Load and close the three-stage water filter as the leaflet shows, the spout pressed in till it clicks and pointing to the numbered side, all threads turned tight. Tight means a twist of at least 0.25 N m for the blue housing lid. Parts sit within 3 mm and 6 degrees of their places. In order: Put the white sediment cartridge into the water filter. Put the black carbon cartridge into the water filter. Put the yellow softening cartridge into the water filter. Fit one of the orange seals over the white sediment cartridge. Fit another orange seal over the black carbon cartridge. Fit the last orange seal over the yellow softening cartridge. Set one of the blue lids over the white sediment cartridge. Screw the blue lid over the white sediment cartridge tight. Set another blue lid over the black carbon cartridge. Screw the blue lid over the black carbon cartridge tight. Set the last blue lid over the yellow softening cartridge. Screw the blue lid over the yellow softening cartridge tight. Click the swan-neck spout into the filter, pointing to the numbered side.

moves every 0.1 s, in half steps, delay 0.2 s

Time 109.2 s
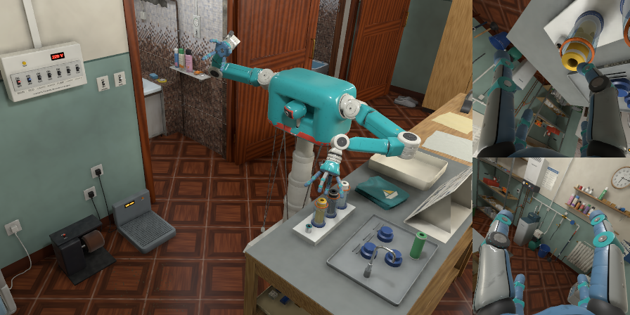C531 R481635713465506407412533535126t500427623i572500623m500572623r428500623e481683810 L594736576467579448546561564106t500562626i574500624m500442626r422500621e684698604

Li504500497
L512498499505488505500t500490500i496500497m500508499r509500500
L531498494518468514500t500487500i492500497m500511500r512500500
L549504491528454521500t500488500m500511500r511500500
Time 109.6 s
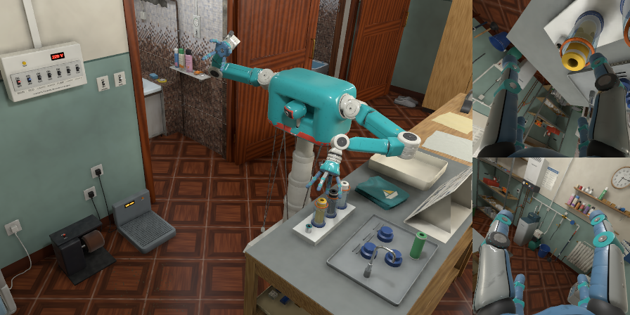C531 R481635713465506407412533535126t500427623i572500623m500572623r428500623e481683810 L594736576467579448546561564126t500572623i569500626m500428623r427500623e684698604

L560512490533446522500t500492500i495500498m500511500r511500500
L563518489533440522500t500495500i492500499m500511500r511500500
L563520487533438522500t500495500i490500500m500511500r511500500e538488525
L563522487530438521500t500495500i490500500m500511500r511500500e536492526
